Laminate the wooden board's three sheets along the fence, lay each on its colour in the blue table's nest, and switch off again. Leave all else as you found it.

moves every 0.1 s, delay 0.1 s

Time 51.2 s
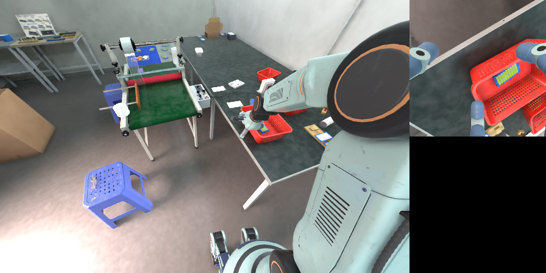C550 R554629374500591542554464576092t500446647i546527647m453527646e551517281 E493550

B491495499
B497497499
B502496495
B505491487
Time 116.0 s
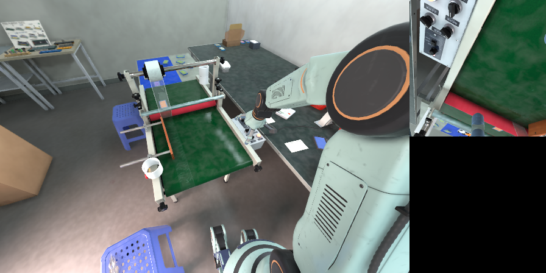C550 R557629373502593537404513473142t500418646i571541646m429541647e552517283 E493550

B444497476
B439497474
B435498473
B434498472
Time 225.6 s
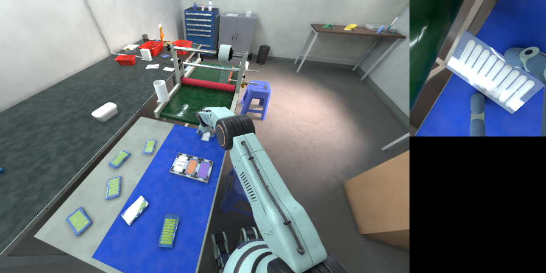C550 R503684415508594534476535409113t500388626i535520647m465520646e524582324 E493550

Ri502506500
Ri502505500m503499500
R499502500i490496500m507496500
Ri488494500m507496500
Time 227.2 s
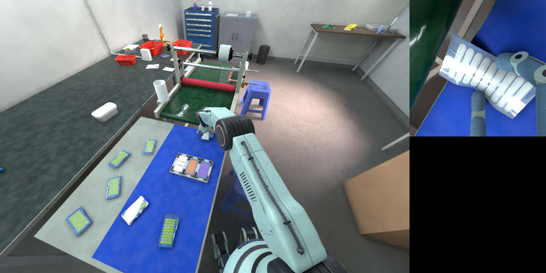C550 R503685415508594534476534409103t500388626i526516647m469519646e524582324 E493550

Rm507496500
Rm513494499
Rm516495499
Rm517496497
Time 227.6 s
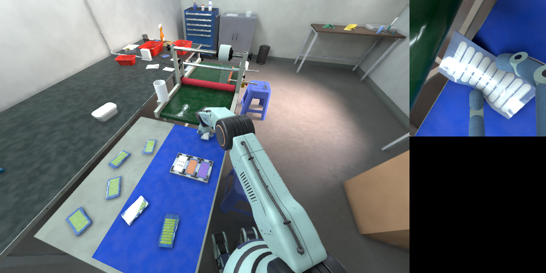C550 R503685415508594534476534409101t500388626i526516647m470516647e524582324 E493550

Rm513499497
Rm506502497
Rm496505499
R500499500m488506500
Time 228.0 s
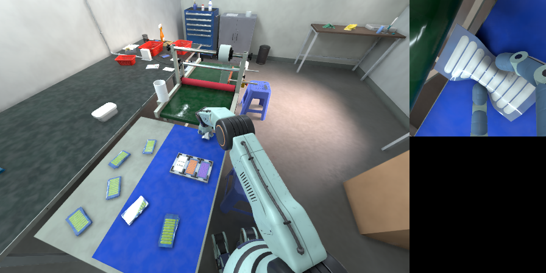C550 R503685415508594534476534409094t500388626i526516647m482514645e524582324 E493550

R499493497m485504500
R498485492
R495481485
R490481478
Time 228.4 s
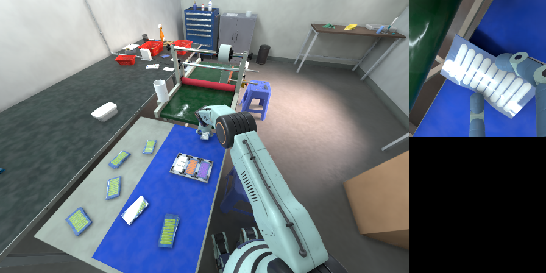C550 R502680413508594534475535409105t500388626i526516647m466519645e524578323 E493550

R481485470
R474490463
R470492459
R469493458
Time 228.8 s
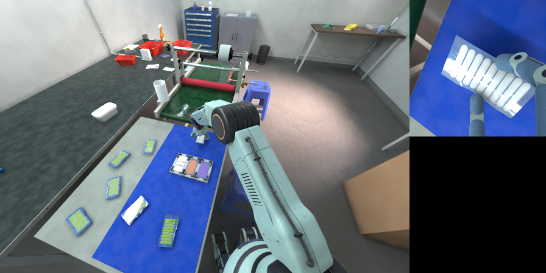C550 R493675398507594534475535410105t500388626i525516647m465519645e520564317 E493550

R470495458499501500500
R470497458498502500500
R470498459498502500500
R471500458498503500500
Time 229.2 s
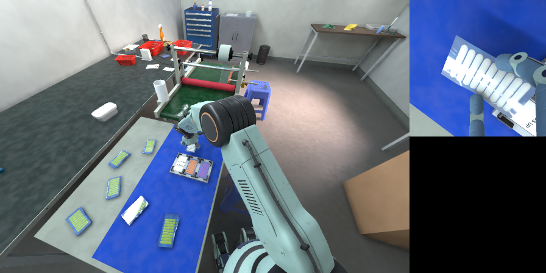C550 R481673382508594533474534410105t500388626i525516647m465519645e513555309 E493550

R471501457498504500500
R471502457498504499500
R476504464498503500500
R482508473498502500500
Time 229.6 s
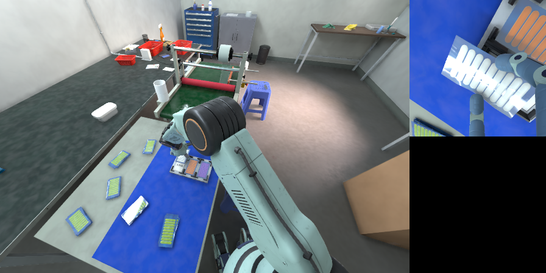C550 R467673361510595530469532410105t500388626i525516647m465519645e505551301 E493550

R490513485499501500500
R497517495
R500516499
R500511500
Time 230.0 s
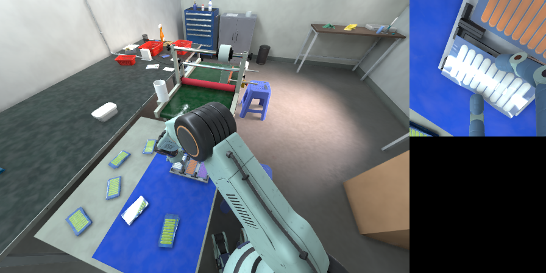C550 R464678355511595529468531410105t500388626i525516647m465519645e501554299 E493550

R500507500
hold
hold
hold
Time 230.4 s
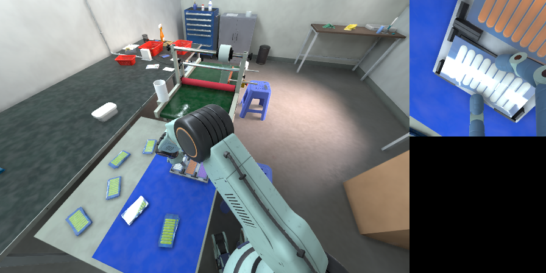C550 R464681355510595529468531410105t500388626i525516647m465519645e500556300 E493550

hold
hold
hold
hold
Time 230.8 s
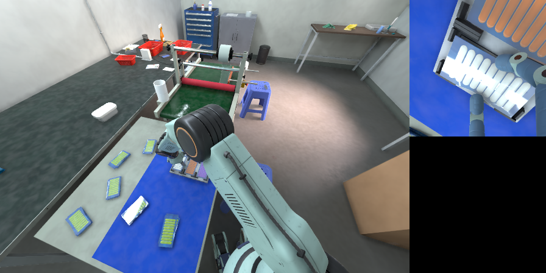C550 R464681355510595529468531410105t500388626i525516647m465519645e500556300 E493550

hold
hold
hold
hold
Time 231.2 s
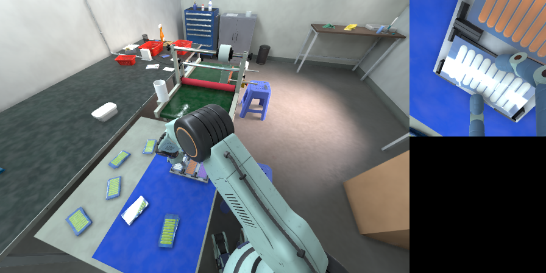C550 R464681355510595529468531410105t500388626i525516647m465519645e500556300 E493550

hold
hold
hold
Ri510506500m501500500
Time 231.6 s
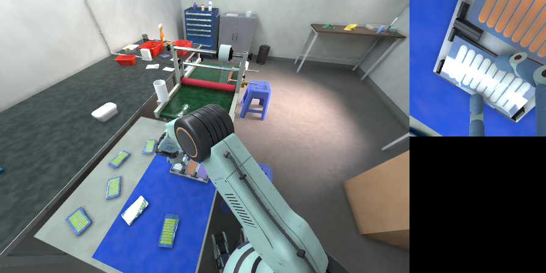C550 R464681355510595529468531410105t500388626i525516647m465519645e500556300 E493550

Ri513508500m501500500
Ri513508499m499500500
Ri508504499m499501500
Ri501500500m499501501
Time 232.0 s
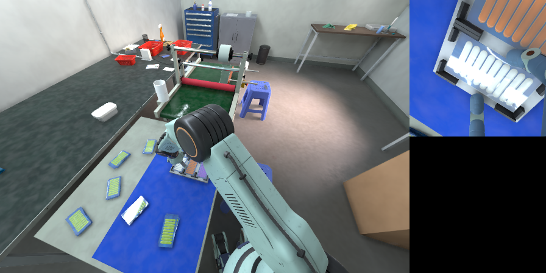C550 R464681355510595529468531410115t500388626i537523647m465519645e500556300 E493550

Ri498498500
Ri497497500m500501501
hold
hold
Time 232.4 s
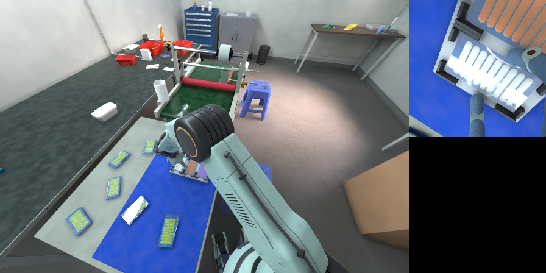C550 R464681355510595529468531410115t500388626i536522647m464520646e500556300 E493550

hold
hold
hold
hold
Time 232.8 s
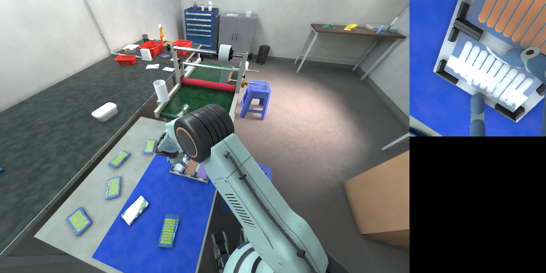C550 R464681355510595529468531410114t500388626i536521647m464520646e500556300 E493550

hold
hold
hold
hold
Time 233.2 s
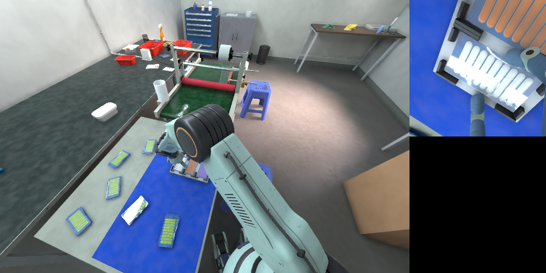C550 R464681355510595529468531410114t500388626i536521647m464520646e500556300 E493550

hold
R500489500t500521515i511506500m489506500
R501477500t500542520
R505472501500502501500t500538517
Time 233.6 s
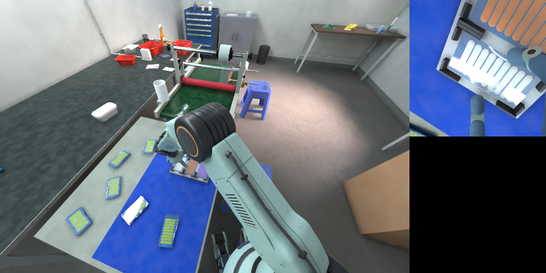C550 R464678355510595529468531410114t500398635i540523647m460523647e501554300 E493550

R511472502500504501500t500530507
R524473505501509503500t500520501
R537477506502514505500t500516500
R544480507502516507500t500503500i495497500m505498500
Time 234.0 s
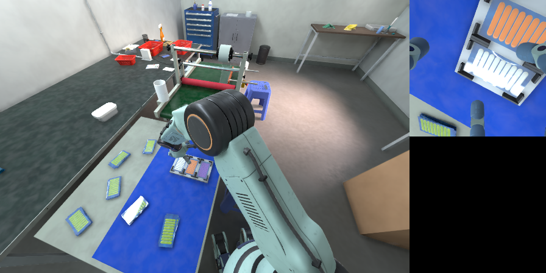C550 R470667356510595529461531413098t500436647i546527647m454526646e507545297 E493550

R547480508502517507500t500511501i481489498m519490498
R547481508502517506500t500503500i501501500m499501500
R547481509502518506500
R548481509502518507500
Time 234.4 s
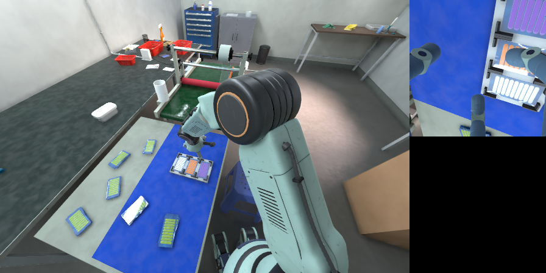C550 R492657360507595530434527430079t500448647i539522646m461523646e520534295 E493550

R547481508502517507500
R547481508502517506500i502501500
R547482508502517506500
R547481509503518507500
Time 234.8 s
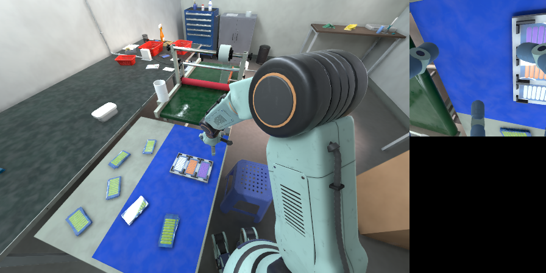C550 R513649364505595532416521450092t500446647i546527647m454527646e533527291 E493550

R547481508502518507500
R546481508502517506500
R546481508502517506500
R547482508502517506500
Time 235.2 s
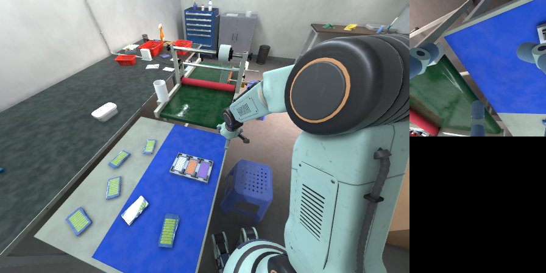C550 R531642367504594534405514472092t500446647i547527647m453527646e543521287 E493550

R547482508502517506500
R546481508502517507500
R544482508503516506500
R535486507502513504500
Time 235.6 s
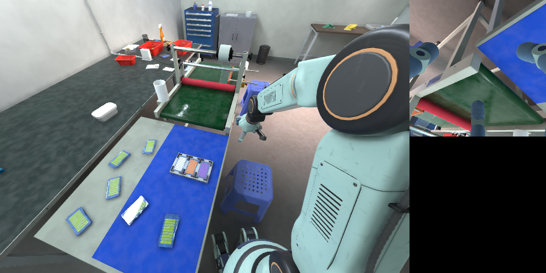C550 R554632372502593536400502501092t500446647i547527647m453527646e551518283 E493550

R525490505501509503500
R512495502501505502500
R504498501
R500500500
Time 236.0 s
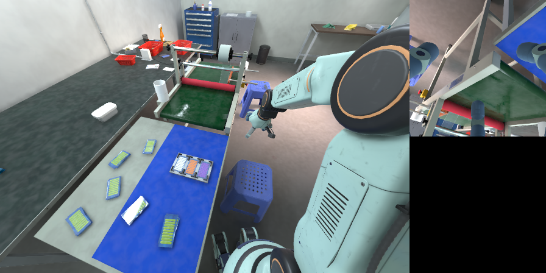C550 R563629373503593537401498513092t500446647i547527647m453527646e554518282 E493550

hold
hold
hold
hold
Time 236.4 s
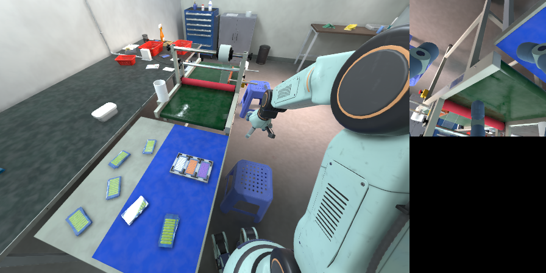C550 R563629373503593538401498513092t500446647i547527647m453527646e554518282 E493550

hold
hold
hold
hold
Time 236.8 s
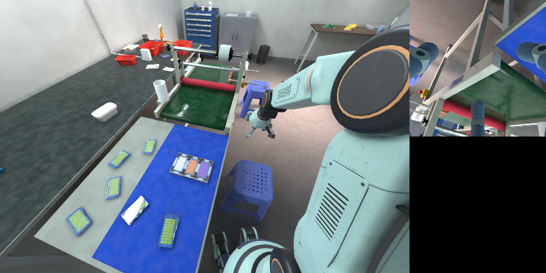C550 R563629373503593538401498513092t500446647i547527647m453527646e554518282 E493550

hold
hold
hold
hold
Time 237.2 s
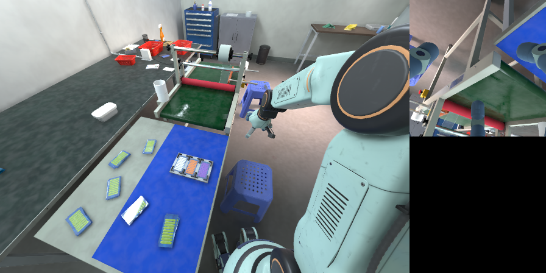C550 R563629373503593538401498513092t500446647i547527647m453527646e554518282 E493550

hold
hold
hold
hold
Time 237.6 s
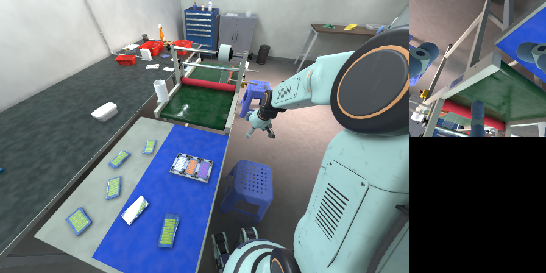C550 R563629373503593538401498513092t500446647i547527647m453527646e554518282 E493550

hold
hold
hold
hold
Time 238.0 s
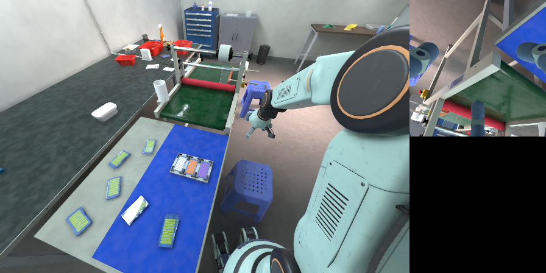C550 R563629373503593538401498513092t500446647i547527647m453527646e554518282 E493550

hold
hold
hold
hold
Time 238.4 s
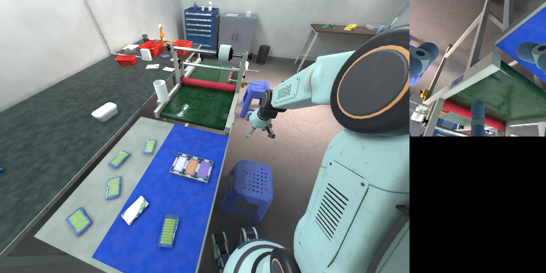C550 R563629373503593538401498513092t500446647i547527647m453527646e554518282 E493550

hold
B499498500
B497496500
B495493500
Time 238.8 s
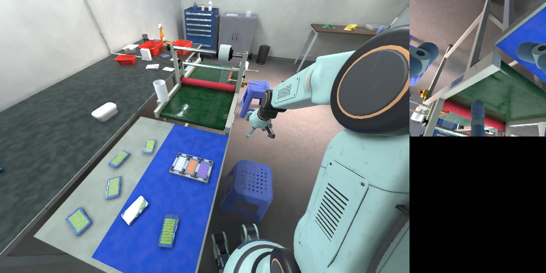C550 R563629373503593538401498513092t500446647i547527647m453527646e554517282 E493550

B493490499
B491487499
B489484500
B488482500
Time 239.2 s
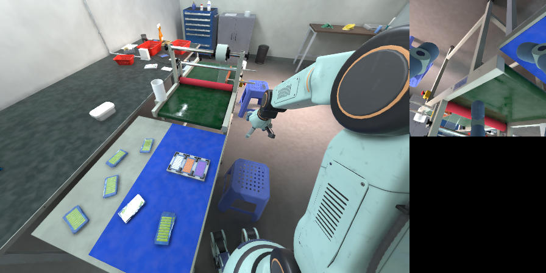C550 R563629373503593538401498513092t500446647i547527647m453527646e554517281 E493550

B486480499
B485477499
B483474499
B481472499
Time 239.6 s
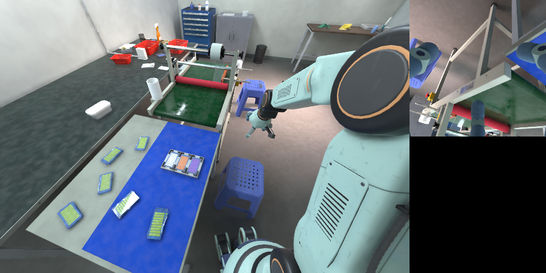C550 R563629373503593538401498513092t500446647i547527647m453527646e553517282 E493550

B480471499
B479470499
B477467498
B476465498
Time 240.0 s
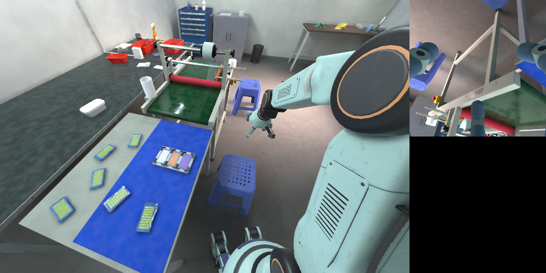C550 R563629373503593538401498513092t500446647i547527647m453527646e552517282 E493550

B476464499
B476464499
B475463499
B474462498
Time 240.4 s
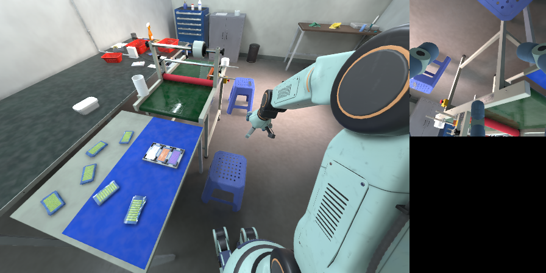C550 R563629373503593538401498513092t500446647i547527647m453527646e554518282 E493550

B473462498
B473461499
B473460499
B473460498
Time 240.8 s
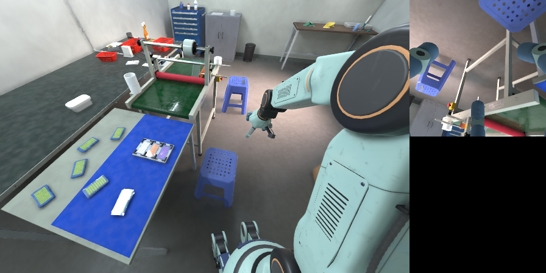C550 R563629373503593538401498513092t500446647i547527647m453527646e554517282 E493550

B474461498
B474462499
B474463499
B475464499
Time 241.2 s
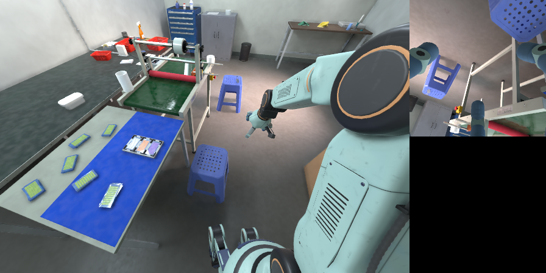C550 R563629373503593538401498513092t500446647i547527647m453527646e554517281 E493550

B476465498
B477466498
B478467499
B479469499
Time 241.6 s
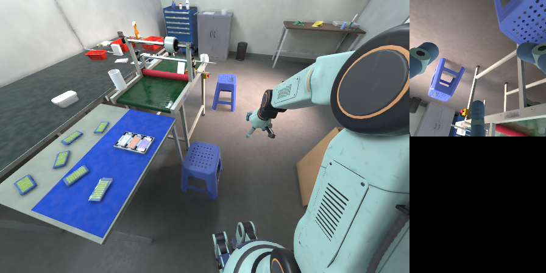C550 R563629373503593538401498513092t500446647i547527647m453527646e552517282 E493550

B480471499
B482473499
B483475499
B485477499
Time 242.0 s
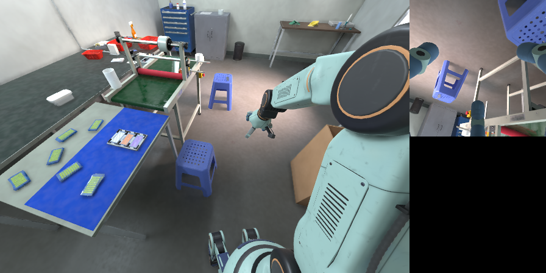C550 R563629373503593538401498513092t500446647i547527647m453527646e552518282 E493550

B486480499
B488483499
B490485500
B492488500
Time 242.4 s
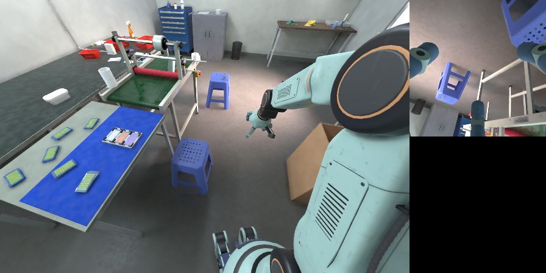C550 R563629373503593538401498513092t500446647i547527647m453527646e553518282 E493550

B493490500
B495493499
B497496500
hold
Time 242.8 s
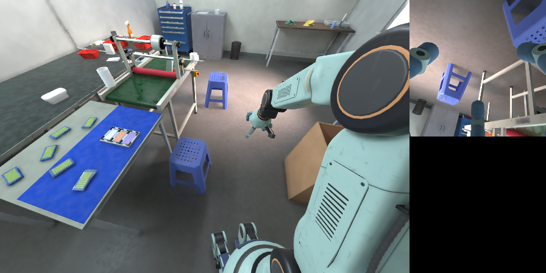C550 R563629373503593538401498513092t500446647i547527647m453527646e554518282 E493550

B502498500
B506496500
B510494500
B514492500
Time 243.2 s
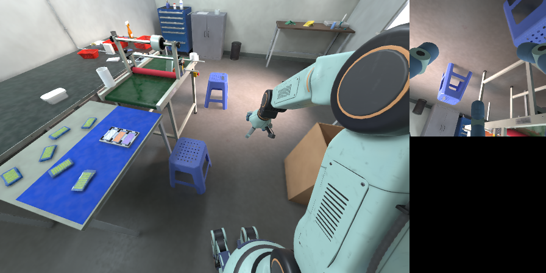C550 R563629373503593538401498513092t500446647i547527647m453527646e554517281 E493550

B518490501
B522488501
B525485501
B528483501
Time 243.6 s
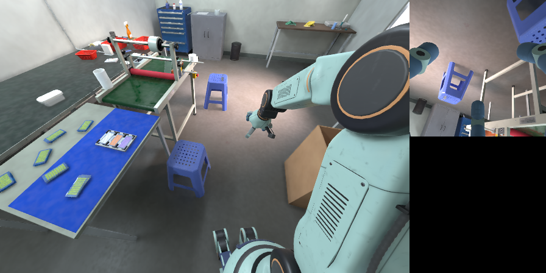C550 R563629373503593538401498513092t500446647i547527647m453527646e553517280 E493550

B532482501
B536480501
B539478501
B542476501
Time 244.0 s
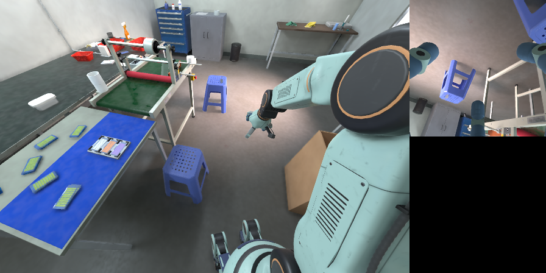C550 R563629373503593538401498513092t500446647i547527647m453527646e553517279 E493550

B544474502
B547473502
B549472502
B552470501
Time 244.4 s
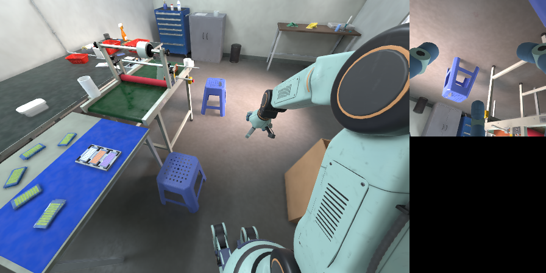C550 R563629373503593538401498513092t500446647i547527647m453527646e553517279 E493550

B555468501
B557467502
B559466502
B561466502
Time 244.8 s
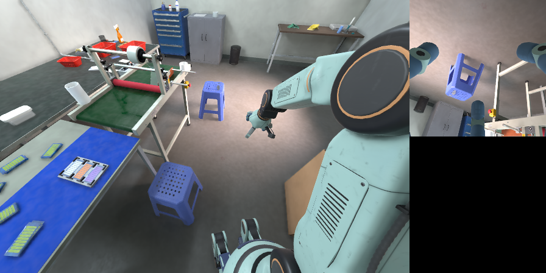C550 R563629373503593538401498513092t500446647i547527647m453527646e553517278 E493550

B562465502
B563464503
B563464502
B564463502
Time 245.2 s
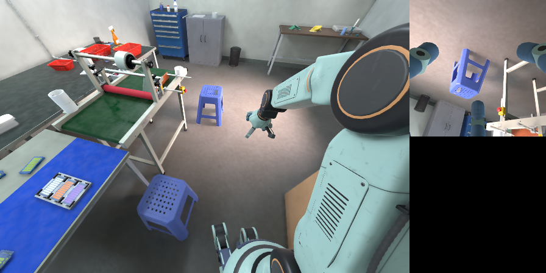C550 R563629373503593538401498513092t500446647i547527647m453527646e552517278 E493550

B565463502
B565463502
B564463502
B564463502
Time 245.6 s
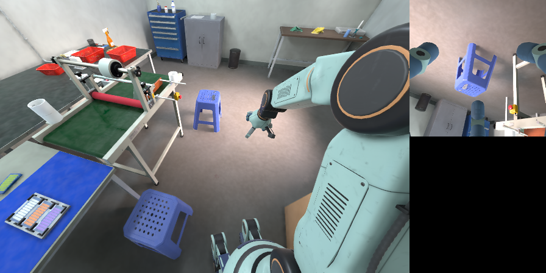C550 R563629373503593538401498513092t500446647i547527647m453527646e554518281 E493550

B563464502
B563464502
B562465502
B560466502
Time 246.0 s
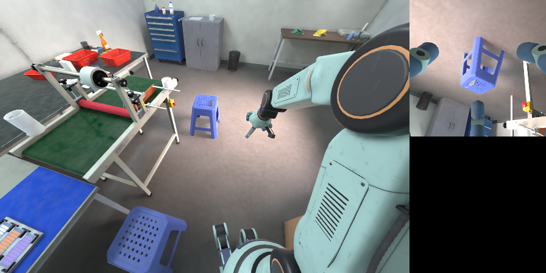C550 R563629373503593537401498513092t500446647i547527647m453527646e552517278 E493550

B559466502
B557467502
B554469502
B553470502
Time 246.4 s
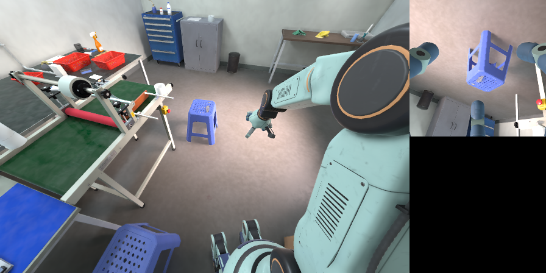C550 R563629373503593537401498513092t500446647i547527647m453527646e552518278 E493550

B551471502
B548472502
B544474501
B542476501
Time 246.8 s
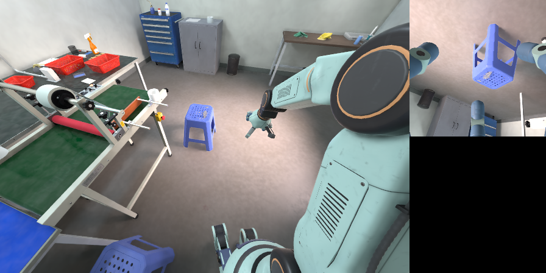C550 R563629373503593537401498513092t500446647i547527647m453527646e554518281 E493550

B539478501
B536479502
B533481501
B529483501
